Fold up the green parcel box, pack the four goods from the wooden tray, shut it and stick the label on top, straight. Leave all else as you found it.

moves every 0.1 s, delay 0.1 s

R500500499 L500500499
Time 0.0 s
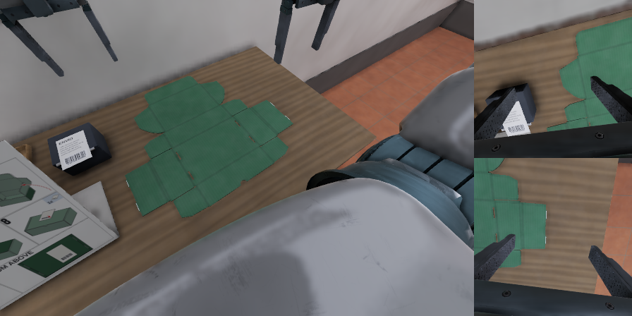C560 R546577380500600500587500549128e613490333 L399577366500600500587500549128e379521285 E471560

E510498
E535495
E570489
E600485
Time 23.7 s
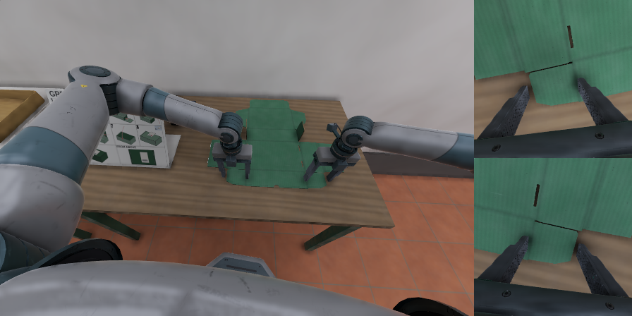C554 R582660337494600500600506503084e649568287 L501660341506600500599494489084e416567347 E509554

R496502499 L504502499
R495501499 L505502498500500500500
R493500499501500500500 L507501498501500499500
R494497499508500500500 L506497498508500499500
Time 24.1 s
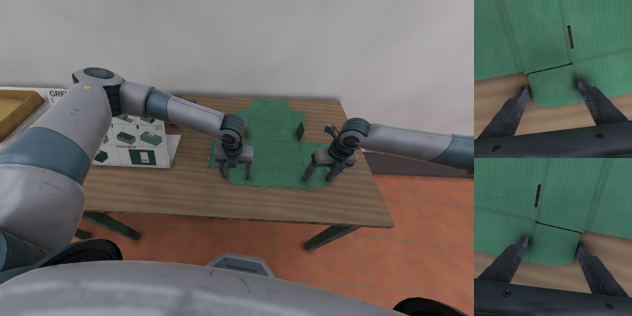C554 R582660338495600500600505503084e649568288 L501660341504600500599496489085e418567347 E509554

R495492500515501500500 L505492499515499498500
R495486500521503500500 L506486500521497497500
R493482501521505501500 L507482500521495496500
R490479503515509503500e507497489 L510479502515491496500
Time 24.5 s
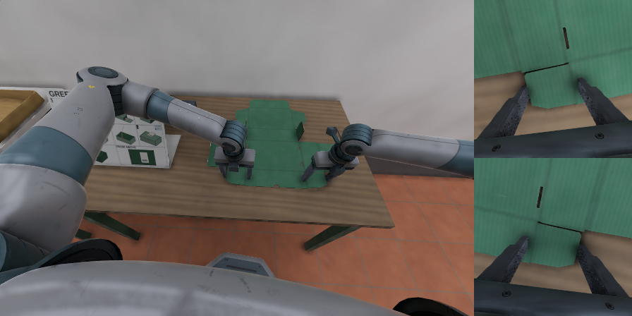C554 R581658338497599514600503502085e651569284 L502658341504599514599497490085e420567348 E509554

R487478505507511505500e501493500 L512478504507489495500
R483476503497506506500e497488509 L517476502496494494500
R477475500489497508500 L522476498488502493500
R470476499484493511500 L529476496483506490500e492485500
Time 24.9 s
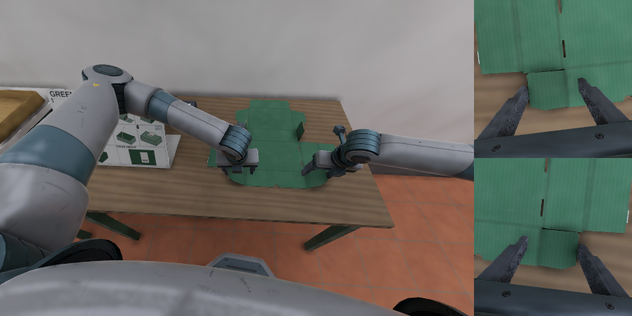C554 R578651339497597525599506491086e653567282 L505651342505597525600495500086e423566349 E509554

R467478500483494515493 L533478496482506487493e489491499
R466483501486496518500 L534483498485504482500e483501496
R466491501490497521484 L533491498488503480477e479516493
R467502501495498520500 L531502498493502480500e482524492
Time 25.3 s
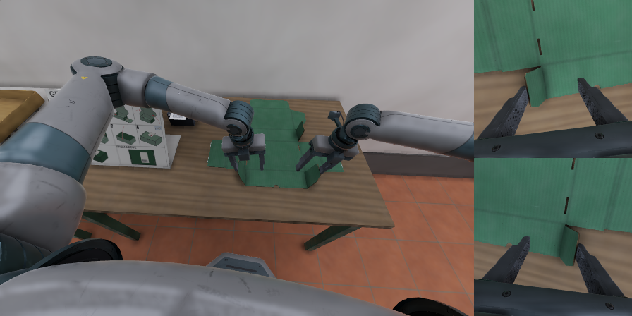C554 R568643339481598506598519496078e650563288 L515644341519598505598481496084e420562349 E509554

R471513500498499518484 L528513498496501482462
R477524500500500513500 L523524498499500487500
R483530499 L517530498500500492500
R491530499 L508530498500500496500
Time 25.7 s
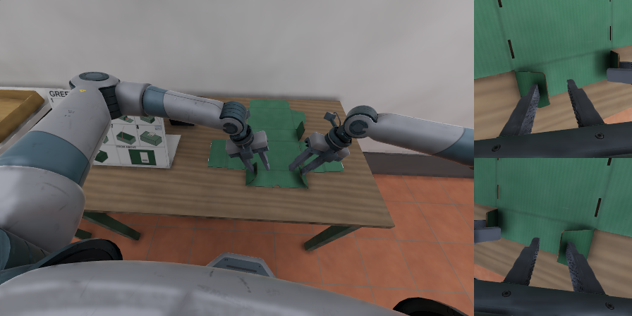C554 R558646339461592501592539496046e649569287 L525647340539592498592461496047e416571346 E509554

R499526499 L500527499
R502517499500500501500 L496517500
R502508499
R502498499 L497498499
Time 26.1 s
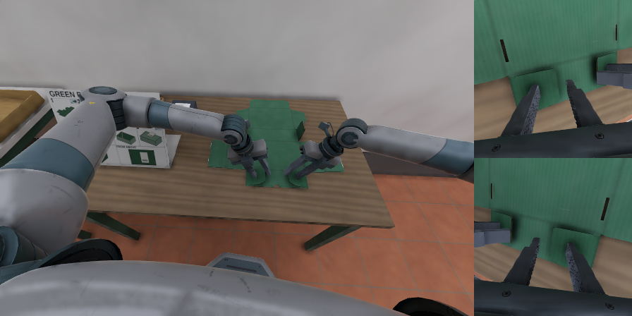C554 R556655339458591501591542496046e648575286 L527656340542591498590458496046e415578344 E509554

R505492499500500499504 L494492499500500501504
R512481499500500495500 L487481499500500505500
R519471500500500490517 L480472501501500510518e502469508
R527472506500500485500 L474472509501500515500e508460511
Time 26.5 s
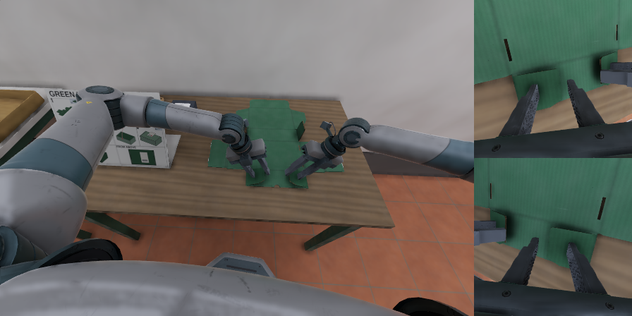C554 R558652339460592501592540496064e649571286 L524652340540592498592460496064e414573345 E509554

R531480516499500482510 L470480519501500518510
R533491531499500482500e484478527 L469490535501500519500
R535498543499500483505 L468498546501500517504
R541502545499499486500 L462502548501501514500
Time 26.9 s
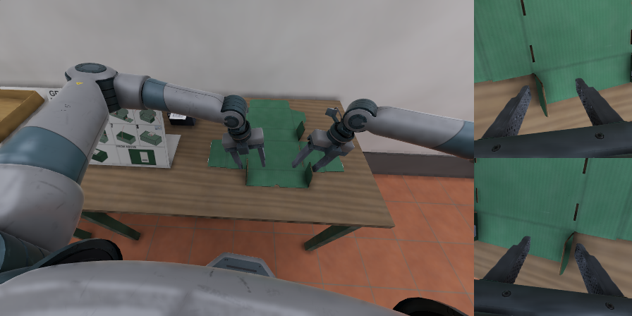C554 R568645344477597501597523496077e647565290 L516645346523597499597477496078e417564348 E509554

R549505539500498489500 L454505542500502510500
R557506529500497493500 L446505534501503507500
R560507522501496495504 L442507528501504505504e463495489
R560511518501496496500 L442511523501504503500e462498487
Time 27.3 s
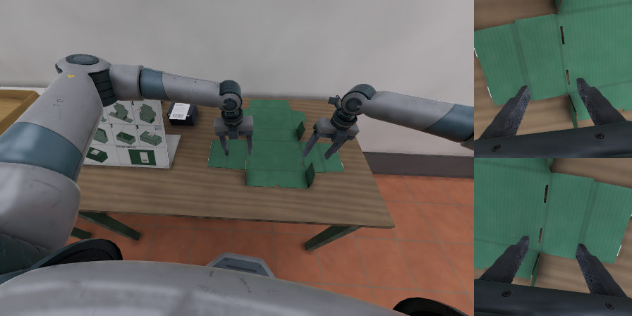C554 R586647359491600499600509498086e645562294 L498647363509600499599491493086e410560346 E509554

R556516516501496496500 L446516521501504503500e466501487
R541521511 L460521515e479506491
R523522505 L477522508e491511495
R509517501 L491516502e498509498
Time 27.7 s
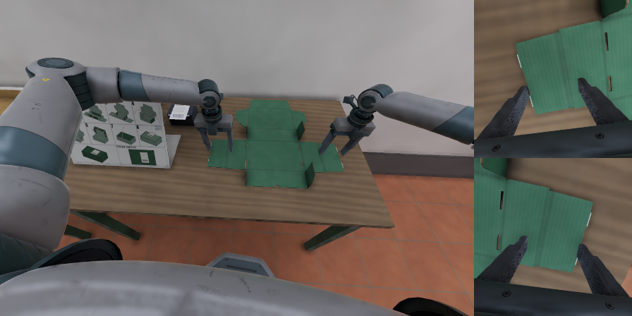C554 R603652364494600499600506502086e646563292 L482652369506600500599494489086e402560343 E509554

L497508500
L499502500
hold
hold
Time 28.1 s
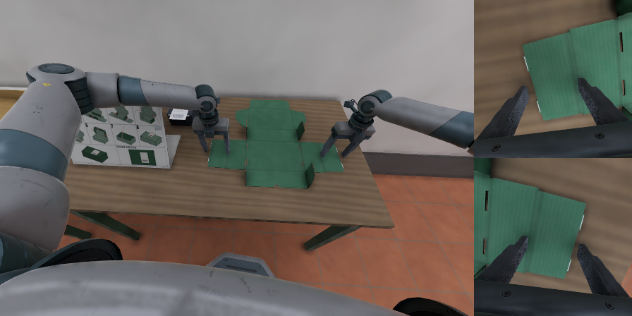C554 R605656365494600499600506503086e646565292 L480656370506600500599494489086e401562342 E509554

R500507500 L501507499
R501513501 L502514500
R500515500 L502515500
R500511500 L501511500
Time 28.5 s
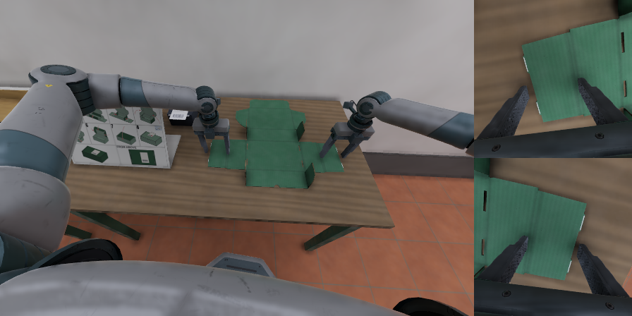C554 R605659365494600499600506503086e645567293 L481659370505600500599495489086e402565342 E509554

R498505500 L502505500
R496502499 L503502499
R494502499 L505502498
R493501499501500500500 L507501498501500500500
